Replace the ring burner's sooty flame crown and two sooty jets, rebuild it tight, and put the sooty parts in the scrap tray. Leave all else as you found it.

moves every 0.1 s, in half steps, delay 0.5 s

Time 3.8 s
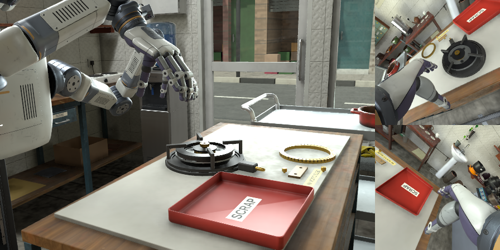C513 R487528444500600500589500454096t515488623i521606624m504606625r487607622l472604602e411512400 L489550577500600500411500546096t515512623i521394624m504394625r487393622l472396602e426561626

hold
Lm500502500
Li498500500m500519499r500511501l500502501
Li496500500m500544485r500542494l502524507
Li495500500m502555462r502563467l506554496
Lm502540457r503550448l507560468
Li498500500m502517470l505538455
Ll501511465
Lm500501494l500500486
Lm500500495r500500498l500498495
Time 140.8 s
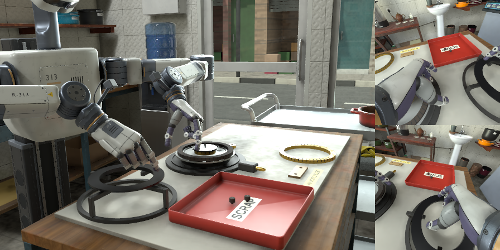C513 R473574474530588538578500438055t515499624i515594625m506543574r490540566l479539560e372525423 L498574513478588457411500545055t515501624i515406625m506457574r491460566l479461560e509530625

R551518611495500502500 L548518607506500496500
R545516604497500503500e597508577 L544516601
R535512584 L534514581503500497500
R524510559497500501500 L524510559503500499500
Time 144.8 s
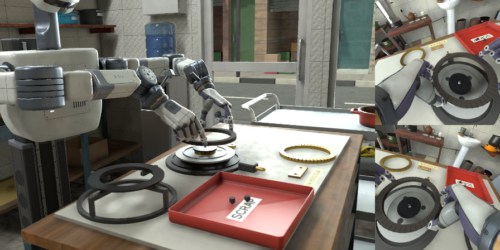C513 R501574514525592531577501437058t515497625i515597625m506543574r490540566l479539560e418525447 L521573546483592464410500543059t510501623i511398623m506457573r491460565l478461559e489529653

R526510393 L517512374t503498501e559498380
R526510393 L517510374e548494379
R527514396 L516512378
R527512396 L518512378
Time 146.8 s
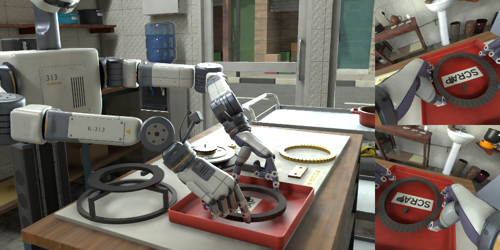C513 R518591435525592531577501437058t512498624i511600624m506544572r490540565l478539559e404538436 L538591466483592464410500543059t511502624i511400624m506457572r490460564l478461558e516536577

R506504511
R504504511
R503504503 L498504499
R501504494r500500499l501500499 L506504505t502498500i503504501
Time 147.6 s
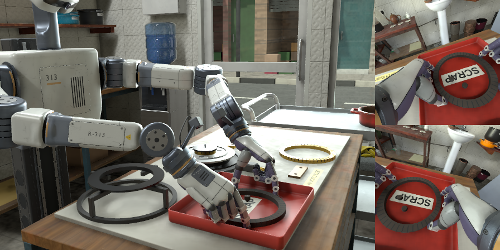C513 R518593435525592532578501437059t513498624i511600624m506544572r490540565l478539559e404539436 L538593466482592464410500544059t512502624i512400624m506457572r490460564l478461558e516537577

R499430497 L502430501t500502500i500499500
R500416500 L500418500t502501500i502501501m500500501r500500501l500500501e503458503
R500422500 L500422500i503503501m500500502
R500442500 L500442500t502500500i502503501r500500502
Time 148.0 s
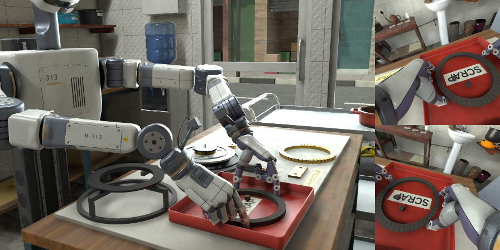C513 R517592433525592532578500438059t515496625i515598626m506543573r490540565l478539559e403539435 L540592469482592464410500544061t512504624i512399624m506457572r490460564l478461558e517537580

R500470500 L500470500i502502501l501500501
R500488500 Lt501500500
hold
hold
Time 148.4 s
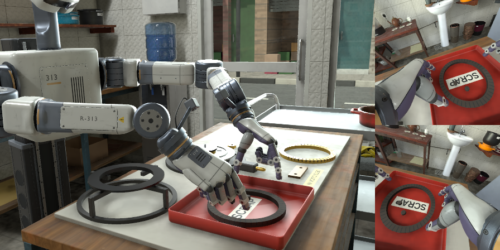C513 R516578432525591532578500438062t515494624i515599625m506543574r490540566l478539560e402532434 L540578469482591464410500545063t513506624i513399624m506457573r490460565l478461559e517530581

hold
B499503504
B497512516
B494524533
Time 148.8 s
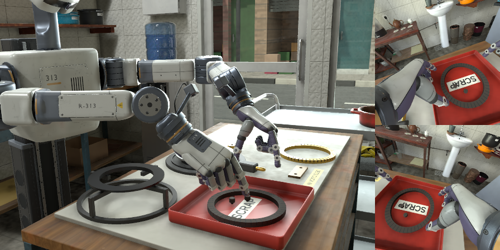C513 R516574432525591532578500438062t515494624i515599625m506543574r490540566l478539560e402530434 L540574469482591464411500545062t514506624i515401625m506457574r490460566l479461560e517529581

B490537550
R508498512 B489547562
B491552568
B494553569
B496549565
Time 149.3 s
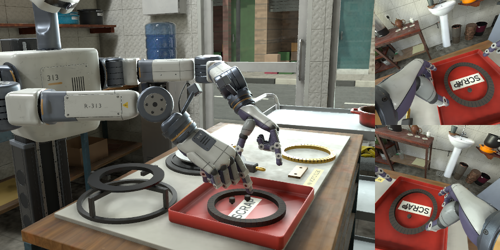C513 R523575441524591534581500441062t515494624i515599625m506543574r490540566l478539560e409530439 L545574479484592464409500541062t515506624i515401625m506457574r490460566l479461560e518529591

B498541554
B500530540
B501517522
hold
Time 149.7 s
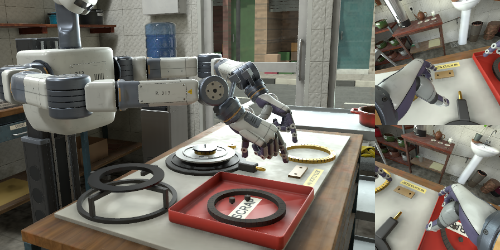C513 R554574490517591537591500458062t515494624i515599625m506543574r490540566l478539560e442530465 L569574531491591460403500523062t515506624i515401625m506457574r490460566l479461560e520529635

hold
hold
hold
hold
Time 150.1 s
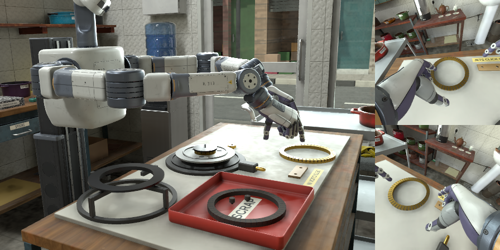C513 R571574524512592538595500469062t515494624i515599625m506543574r490540566l478539560e462530484 L580574567496591459401500511062t515506624i515401625m506457574r490460566l479461560e519529662

hold
hold
hold
hold
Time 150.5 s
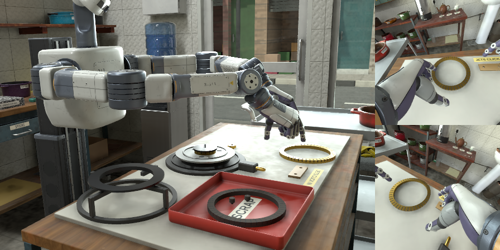C513 R570574521512591539595500469062t515494624i515599625m506543574r490540566l478539560e462530483 L579574564496592460401500511062t515506624i515401625m506457574r490460566l479461560e519529661

hold
R509510504500506500500t500505500i500495500 L518510504500506500500t501495500i500505500
R518520508500512500500t500513502i500487502m500500499r500500499l501500499 L538520504500512500500t501486502i500513502m500500499r500500499l500500499
R530536516500518500500t500504500i500497500m500501500r500500501l501500500 L563536506500518500500t500496500i500504500m500500501r501500500l501500500
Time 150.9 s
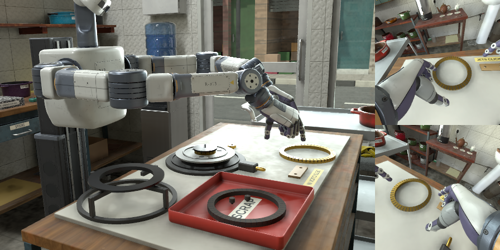C513 R570574522512591539595500469062t515494624i515599625m506543574r490540566l478539560e462530484 L579574565496591460401500511062t515506624i515401625m506457574r490460566l479461560e519529662

R539544520500522500500t501513501i501488501m500500499r500500499l500500499 L577544509500524500500t500485501i500514501m500500499r500500499l500500499
R544550520500526500500t500496499i500504499m500500501r500500501l500500501 L587548511500526500500t500503499i500496499m500500501r500499500l500500501
R542546519500526500500 L585544510498526499500t500505499
R533536515498522499500 L567538508498520499500r500500501
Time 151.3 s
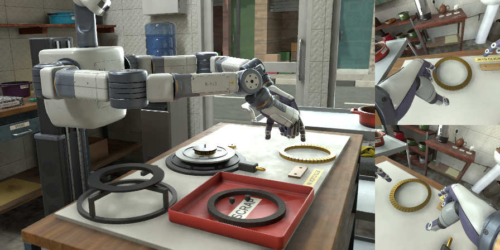C513 R572576522514591538594500465053t515500625i515593626m506544574r490540566l479539559e463531485 L582576565494592460401500514054t515500625i515407626m506457574r490460566l479461560e519530661

R522526510498516499500 L548528506501514498500
R511514505 L525514503501508498500
R503504503500504500500 Ll500500499
hold
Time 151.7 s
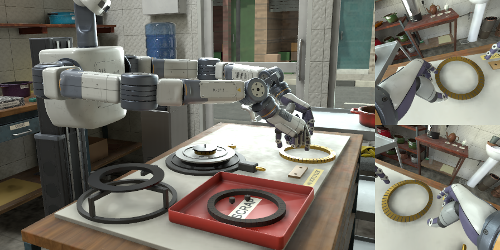C513 R580585526519591536587501451051t515502625i515592626m506544574r490540566l479539560e469534495 L598584567487591461405499530049t515497625i515409626m506457574r490459566l479461560e521537651

R499498502
hold
hold
hold
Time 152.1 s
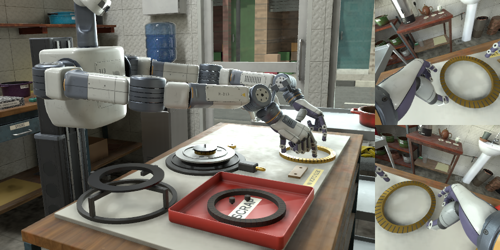C513 R583588527522592534583500445054t515499624i515594625m506544575r490540566l479539560e472536500 L604588568485591462407500537054t515500624i515406626m506457575r490460566l478461560e521540643

R500514500 L497514501
R498526499501498498500 L497526501
R498536499 L497536501
R500530500 L499528497
R507520510 L495518487
R511506518 L490508478
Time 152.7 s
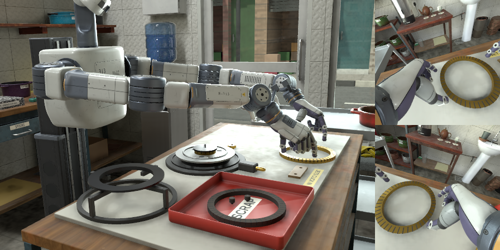C513 R583588527522592534583500445054t515499624i515594625m506544575r490540566l479539560e472536501 L604588568485591462407500537054t515500624i515406626m506457575r490460566l478461559e521541643

R512502523 L488502477
R507502519t501501500 L491502485
R506504520e507494514 L489502486
R506504520t504502501 L488502483e501492503
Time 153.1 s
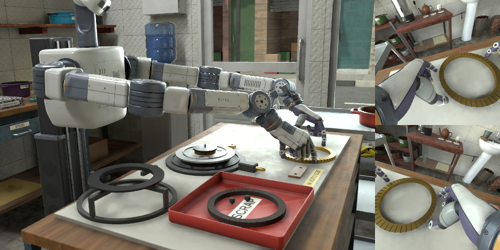C513 R583594527522591534584500445055t515499624i515594625m506544575r490540566l479539560e472540501 L603594568485591462407500537054t515500624i515406626m506457575r490460566l478461559e521544642

R504504520t505502501i503498501 Lt503500501i503503501
Rt506503501
Rt507503501i505496502 Lt504500501i505506502
Rt508503501i506495502 Li505505502
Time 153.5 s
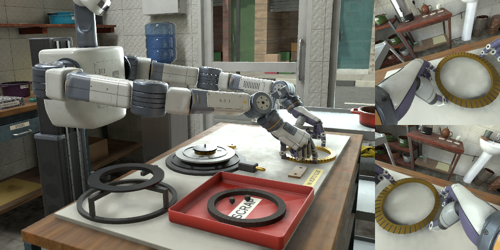C513 R584594530522591534584500445056t512498624i513595625m506544575r490540566l479539560e473539504 L602594565485591462407500536055t513501624i513404625m506457575r490460566l478461559e521543642

Rt507503501i505495502 Lt502499500i504505501m500500499r500500499
R504496515t504502501i503496501m500500499r500500499l500500499 L492494488i503504501m500500498r500500498l501500499
R503480517m500500498r500500498 L492478488t501498500i504504501
R500466515l500500498 L491466487
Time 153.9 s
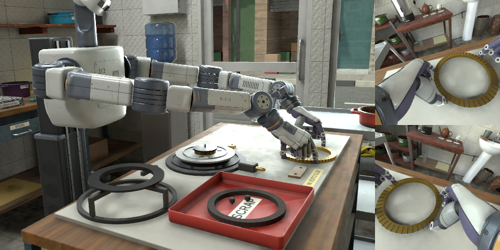C513 R584594530522592534583500444057t511498624i512598625m506544575r490540566l479539560e473538505 L601594564486592462406500535057t513502625i511402624m506457575r490460566l478461559e521542642

R492460512 L482462485
R472466509 L463466485
R449470506 L438470481
R422472502 L413472478
R402470499 L393472476e493470565
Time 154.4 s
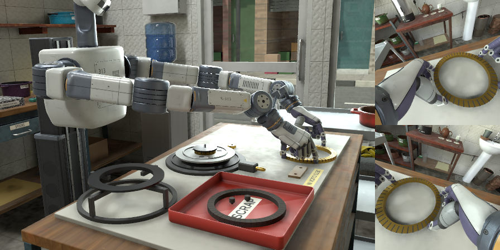C513 R585592531522592534583500444058t512498624i511598624m506544573r490540565l479539559e473537504 L601592564486592462406500535058t512501624i511401624m506457573r490460565l479461558e521541643

R389468498 L380470474
R387470497 L377468475
R387470497e434470426 L377472475
R389472498 L379474476e491478533
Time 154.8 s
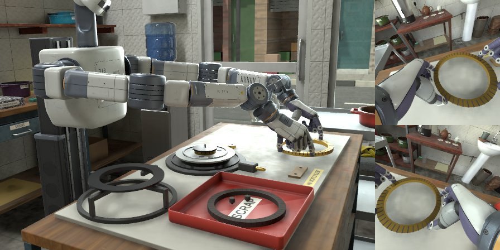C513 R578587530522592533583500444058t511498624i511598624m506544573r490540565l479539558e468533493 L595587563486592462406500535058t512501624i511400624m506457573r490460565l479461558e521537652

R389470498 L377472475e496478524
R389470498 L377468475
R387474497 L377474475t504499500i504506502
R387476497 L377476475
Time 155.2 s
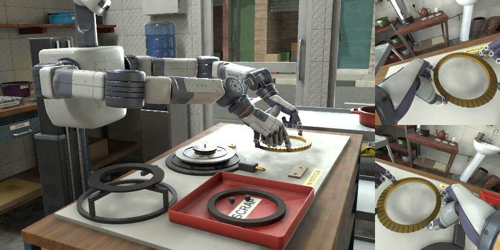C513 R557582527523591533583499444058t511498624i511598624m506544573r490540565l479539558e455528476 L574581561487592462406500535058t511501624i511400624m506457573r490460565l479461558e519533662

R387480497 L377482475
R387484497e420494459 L376484477e502492486
R393488498e423492467 L383490478e510492478
R404492498 L394494478e508492473
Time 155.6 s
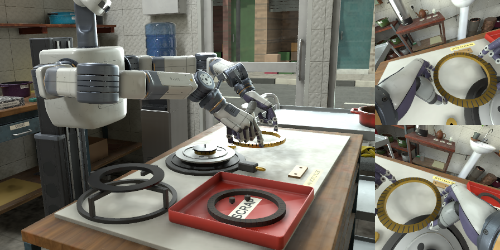C513 R536577525523592533583500444058t511498624i511599624m506544573r490540565l479539558e441524465 L553577558487592462406500534058t511501624i511400624m506457573r490460565l479461558e518529667

R425500501 L416502482
R452510505 L443510485
R477522507 L467522490
R493536510 L483536490
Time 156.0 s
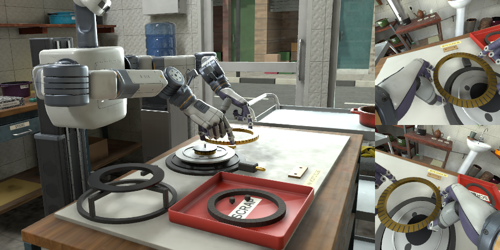C513 R514574522523592533583500444058t511498624i511599624m506544573r490540565l479539558e426523457 L531574555487592462406500534058t511501624i511400624m506457573r490460565l479461558e518528666

R500540511 L488540492
R502534510 L491534491
R502522510 L491522491
hold
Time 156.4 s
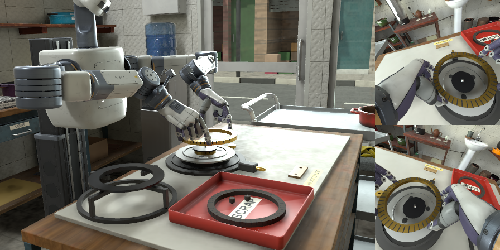C513 R501575521523592533583500444058t511498624i511600624m506544573r490540565l479539558e417525454 L518575553487592462406500534058t511502624i511400624m506457573r490460565l479461558e519529662

R501500512
hold
hold
hold
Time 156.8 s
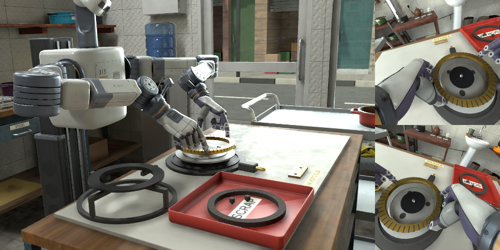C513 R501582520522592533583500444058t511498624i511600624m506544573r490540565l479539558e417529454 L517582553486592463406500534058t512502624i511400624m506457573r490460565l479461558e519533662

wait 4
R498500514 L487500494
R495502515e503496499 L485502495
R495508515e507498503 L485508495
R499514513 L489514495
R501516512 L490516493
R501512512 L493512492
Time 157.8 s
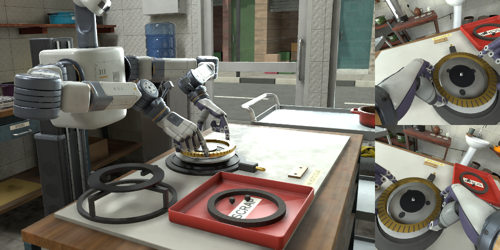C513 R500583521523592533583500444058t511498624i511600624m506544573r490540565l479539558e417529454 L517583553486592462406500534059t512502624i511400624m506457573r490460565l479461558e519534662

R501506512
L493502492
hold
hold
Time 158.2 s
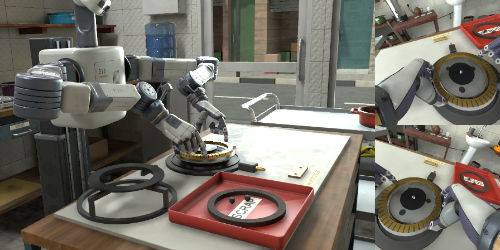C513 R499586521522592533583500444058t511498624i511600624m506544573r490540565l479539558e417530454 L516585554486592462406500534059t512502624i511399624m506457573r490460565l479461558e519535662

hold
R500500500t503509501i504488503m500500499 L499500497t503497501i504509502m500500499r500499499l500500499
R497500492t503513501i504483503m500500498r500501499l500500499 L506500505i503507502
R494500484t503509501i504487503m500500499 L509500513t500499500i501502501r500500499
R490498482t503500501i503497502m500500501r500500501l500500501 L508498517t499501500i499497500m500500501r500501501l500500501
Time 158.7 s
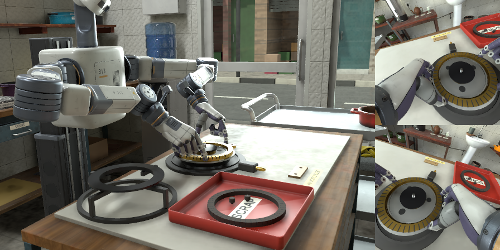C513 R499586521523592533583500444059t512498624i511600624m506544573r490540565l479539558e417530454 L516586554486592462406500534059t512502624i511399624m506457573r490460565l479461558e519536662

R492486490t502491500i502508500m500500503r500500502 L504486515t499504500i499494499
R494472493t501494499i501504499 L503472508t502499500i504505501m500500502r500500502l500500502e499474508
R495466491t500499499l501500501 L498466495t502491501i504510503e503472493
R487470481i500498499 L490470482t502497500i503507501
R468476459503504499500 L473476457499502502500t501488501i501513501m500500499r500500499l500500499
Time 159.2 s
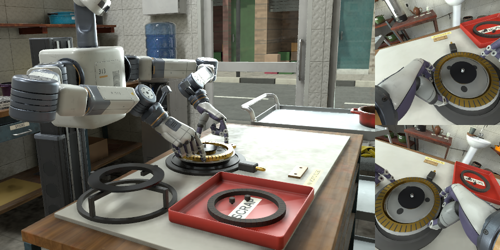C513 R499586519523591534583500445046t514505625i514590626m506544571r490541564l478539557e413530453 L518586556485591462407500536057t514501624i512402624m506457572r490460564l479461558e518536666

R450480436503506497500e393494489 L459480435497506501500t500503500i500499499m500500501r499500500l501500500
R435484416503508497500 L446482416495508502500m500500501r500500501
R425484404505506498500 L440484405495508502500m500500501r500500501l500500501
R421486403505506498500 L437484401495506502500e512500391
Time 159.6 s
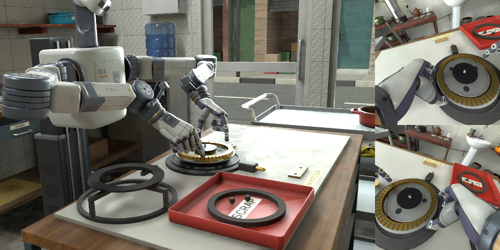C513 R497581517522591534584500445055t515499625i515594626m506544574r490541566l479539559e409528452 L518581556485591462407500536052t515498625i515406626m506457574r490460566l478461559e518532665

R422484401504506495500 L437484401495506502500e504498385
R424488402504508495500 L437488401495506502500e497498389
R424490402504508495500 L437492401495508502500e491504393
R424494402505508498500 L438494399495508502500e484506394
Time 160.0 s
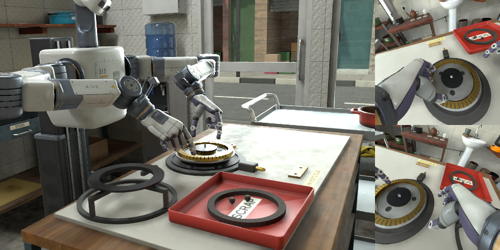C513 R488577505525590535582500442054t515499625i515594625m506544574r490541566l479539559e386528451 L510577544483590461408500540052t515499625i515407625m506457575r490460566l479461559e521532650

R422498401503506497500e397520563 L439498402495508502500e474510396
R422502401503506497500 L437502401494506504500e470510396
R422504401504506495500 L437502401494506504500e467508404
R425502403503508497500 L438500404495506502500
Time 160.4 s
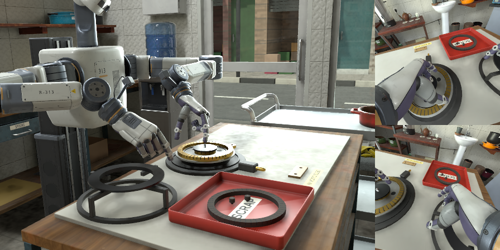C513 R473575486529588537579500438054t515499625i515594625m506544574r490541566l479539559e356531459 L497575525480589459410500544054t515500625i515406625m506457575r490460566l478461560e521532628

R429502409503506497500 L444500411495506502500
R444502431503504499500 L455502429495506502500
R460502451503504499500 L469500451
R481500474 L484500473
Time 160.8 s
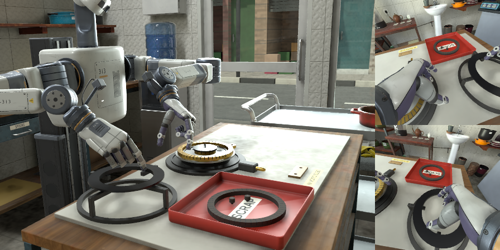C513 R458574467533587538576500435055t515499625i515594625m506544574r490541566l479539559e339535471 L485574505476587457412499548054t515500625i515406625m506457575r490460566l478461560e516533608

R493500490
hold
hold
hold
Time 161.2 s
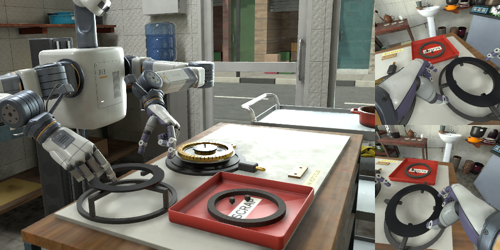C513 R446575451536585539573500432055t515499625i515594625m506544574r490541566l479539559e332536478 L475575489473585456414500552054t515500625i515406625m506457575r490460566l478461560e509535595

hold
hold
R500514500 L500516500e501502503
R498530499e499504502 L498532499
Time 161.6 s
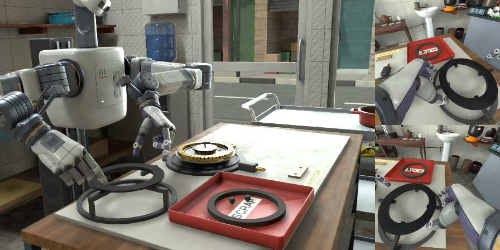C513 R444575449536585539573500431055t515499625i515594625m506544574r490541566l479539559e332536478 L473574487473585455415500552054t515500625i515406625m506457575r490460566l478461560e508536594

R498540499 L498540499
R500536500 L496536498e496538500
R507522510 L493522490e491544496
R514508517 L489510482498500499500e486532487
R515502520 L488500479e487514485
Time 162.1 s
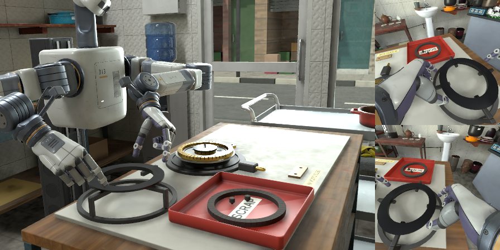C513 R444577449536585539573500431054t515499625i515594625m506544574r490541566l479539559e332536478 L473577487472585455415500552054t515500625i515406625m506457575r490460566l478461560e508536594

R510500516 L487500485
R508500512 L488498488
R509498515t502500500 L487498490
Lt504499500i502502501
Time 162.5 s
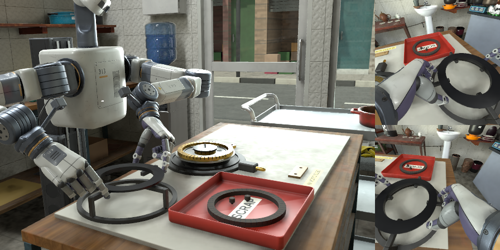C513 R445582450536585539573500431054t515499625i515594625m506544574r490541566l479539559e332537478 L472582485472585455415500552054t515500625i515406625m506457575r490460566l478461560e506543592

Rt505501500i503496501 Li503503501
R505498509501498498500t506501500 Lt507498500
Rt507501501i504494502 Lt508498500i504505501
Ri505494502 Lt509497501
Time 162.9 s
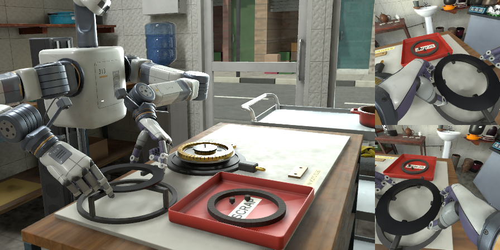C513 R446582452536585538572500431056t512499624i513597624m506544574r490541566l479539559e333536477 L471582483473585455414500552057t511502624i513404625m506457575r490460566l478461560e504544590

R504490506t508501501i505493502 L492488494i505505502
R505476509i505493502 L492474494t510497501i505506502
R508466512t504502500i503495501 L492464499
R511466518t503502500i502496501m500500499r500500499l500500499 L496466505t510496501i504506501
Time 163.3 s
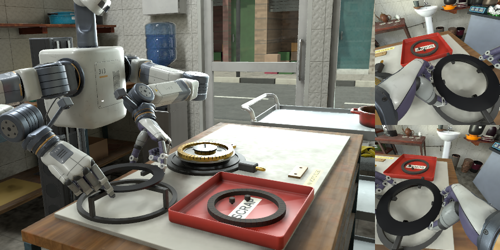C513 R447582453537585538572500431057t512499624i512597624m506544574r490541566l479539559e333536477 L470582483473585455414500551057t511502623i513403625m506457575r490460566l478461560e504544590

R525476533500496500500t503502501i502497501 L506474520t510495501i504507501
R540484553m500500498 L522484539499500502500e528486539
R557492574500494500500 L537490563499498502500
R569494590501492498500 L550494580499496502500t507494502
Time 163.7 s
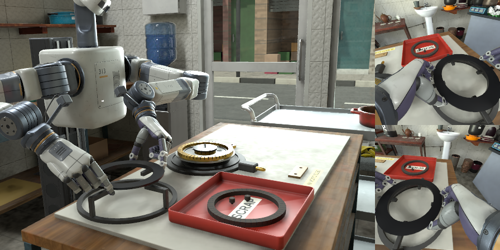C513 R446579452537585538572500431057t513498624i513597625m506544574r490541566l479539559e332536478 L471579483473585455414500551057t513503624i514404625m506457575r490460566l478461560e505542590

R574496599501492498500e557492451 L554496588i503506502
R577496603501492498500e569496445 L557498592500498500500t507493502i503507502e540500597
R577496603500492500500e582496440 L558496590500498500500t507493501e535494602
R577496603501492498500 L557496592500496500500t502498501i501504501m500500499r500500499l501500499e528494603
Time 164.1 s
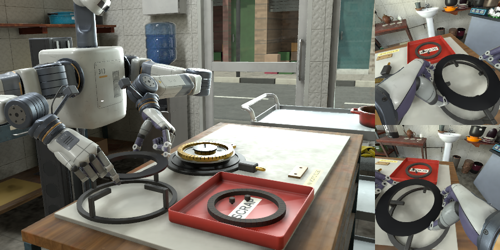C513 R452576459536585538573500431058t510498624i511599624m506544572r490541565l479539558e335534475 L476576491474585454414500550057t516503624i515405625m506457575r490460566l478461560e510540597

R577496603501492498500 L557496592500496500500t500499500i500503500e524492607
R575496602 L557496592500496500500t500499500m500500498r500500498e515496608
R575496602500494500500 L558496590t502499500l500500499e509494612
R575496602500492500500 L558496590499498502500e501496615
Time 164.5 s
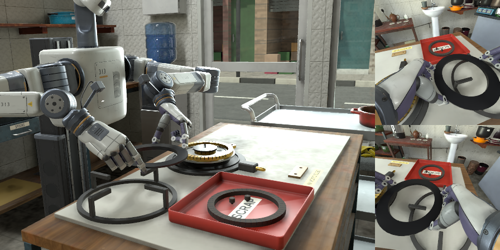C513 R465575476535585540575500434058t510498624i511599624m506544572r490541565l479539558e347533465 L488575509475585454412500548057t516502625i515404625m506457575r490460566l478461560e518540616

R575498602 L559496593497498501500e493492613
R574496599501492498500 L559496593498496499500e487490612
R569496595 L555498586500496500500e482492604
R562498585501492498500 L549498577500498500500e478490589
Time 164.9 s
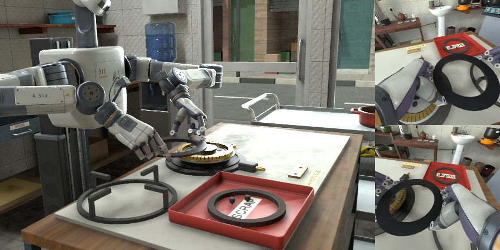C513 R479575494534585541577500437058t510498624i512599624m506544572r490541565l479539558e368530455 L500575526477585453410500544058t512503624i512404624m506457573r490460565l479461559e521540637

R548504568 L535504558
R532512545 L521510536
R517520525 L504520515
R508526512 L497528501500500500500
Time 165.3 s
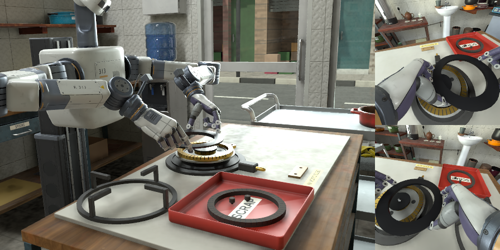C513 R493575512532585542580500440058t511498624i512599624m506544572r490541565l479539558e396526451 L513575545479585452409500541058t511503624i512403624m506457572r490460564l479461558e519538660

R504528506 L493530497
R502524505 L494526495
R501516507 L494516495
hold
